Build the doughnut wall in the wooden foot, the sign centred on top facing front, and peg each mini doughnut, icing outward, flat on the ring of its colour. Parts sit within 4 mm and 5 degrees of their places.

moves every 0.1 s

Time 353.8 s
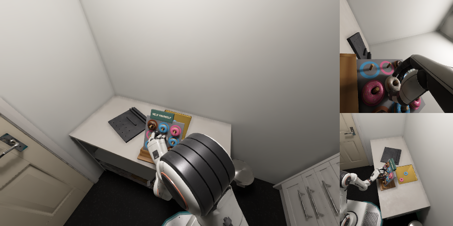C545 R488671359523551583442439554047t521531676i534600678m509598678r486558589l470556580e513555269 E542545

R501501501
hold
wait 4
Rt500501500m500499500
Rt500499500i500499500m500499500
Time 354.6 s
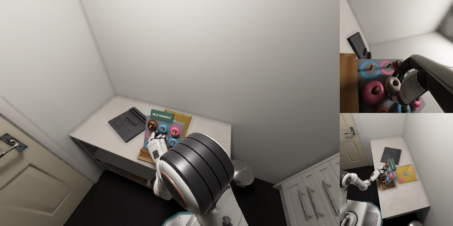C545 R488671359523551583442439554047t521531676i534600678m509598678r486558589l470556580e513555269 E542545

Ri500501500m500501500
Rt500498500i500502500m500502500
Rt500497500i500503500m500503500
Rt500496500i500503500m500503500
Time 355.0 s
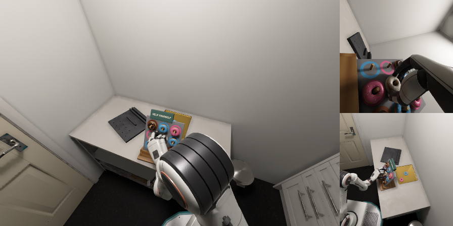C545 R488671359523551583442439554050t521529676i534602678m509600678r486558589l470556580e513555269 E542545

Rt500492500i500507500m500508500r500500502l500500502
Rt500492500r500500503
Rt500493500r500500503l500500503
Rr500500503
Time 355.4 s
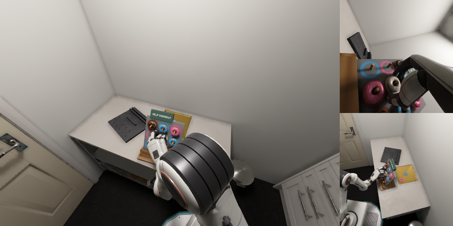C545 R488671359523551583442439554066t521521676i534609678m509608678r486558592l469556583e513555269 E542545

Rl501500502
Rt501499501
hold
R501499499t501500501
R499495493t501501500
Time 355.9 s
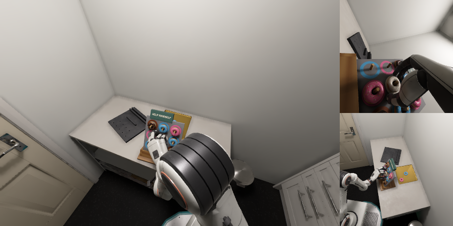C545 R488671358523551583442439554067t522520677i534609678m509608678r486558594l470556584e513555269 E542545

R495489482
R494477477500501501500t500503500
R497463482499504503500t499503500
R503454496497506506500
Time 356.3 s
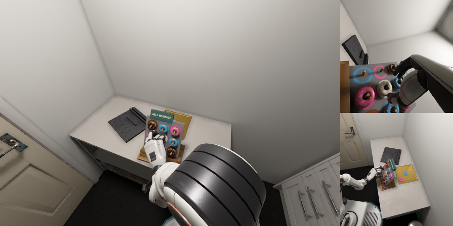C545 R487660351525552582445438556064t521523677i534609678m509608678r486558594l470556584e516548259 E542545

R509450513496506508500
R514451525495506508500
R516451529496505508500
R515450528496503507500
